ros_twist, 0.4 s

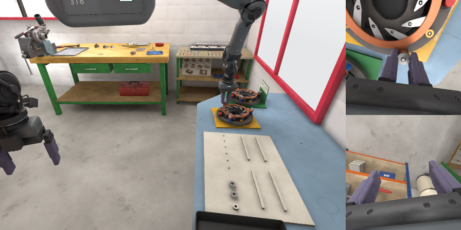R 308 -243 259, 0 0 -100, 0 100 0, 94. L -153 619 76, 0 0 -100, -25 -97 0, 23. Base. Camera 753 -5 613, -82 25 -52, 30 95 -1

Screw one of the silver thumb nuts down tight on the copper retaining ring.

right_twist: {linear: {x: 0.000, y: 0.000, z: 0.000}, angular: {x: 0.00, y: 0.00, z: 0.00}}
right_gripper: {position: 0.094}
left_twist: {linear: {x: 0.000, y: 0.000, z: 0.000}, angular: {x: 0.00, y: 0.00, z: -0.01}}
left_gripper: {position: 0.038}
cmd_vel: {linear: {x: 0.000, y: 0.000}, angular: {z: 0.000}}
